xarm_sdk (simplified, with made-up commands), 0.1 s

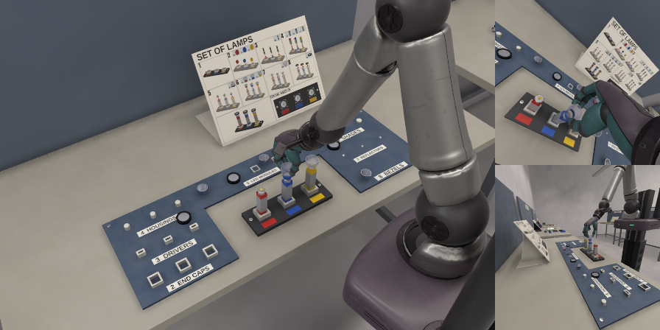R 473 -28 143, 0 0 -100, 98 -18 0, 27, tips 15 25 124, 24 66 125, 5 67 125, -10 43 56, -22 41 51. Camera -89 574 962, 55 -46 -70, -67 -75 -3
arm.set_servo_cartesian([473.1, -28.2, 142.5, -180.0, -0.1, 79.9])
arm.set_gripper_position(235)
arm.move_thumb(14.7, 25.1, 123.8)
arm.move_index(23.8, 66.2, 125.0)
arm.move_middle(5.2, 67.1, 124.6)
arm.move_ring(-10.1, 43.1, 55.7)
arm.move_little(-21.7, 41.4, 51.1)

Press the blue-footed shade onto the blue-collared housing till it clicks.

arm.set_servo_cartesian([472.9, -27.9, 141.6, -180.0, -0.3, 79.9])
arm.set_gripper_position(104)
arm.move_thumb(18.1, 53.5, 113.8)
arm.move_index(21.6, 51.9, 120.2)
arm.move_middle(5.7, 54.8, 119.7)
arm.move_ring(-10.4, 42.6, 55.8)
arm.move_little(-21.2, 41.0, 51.5)
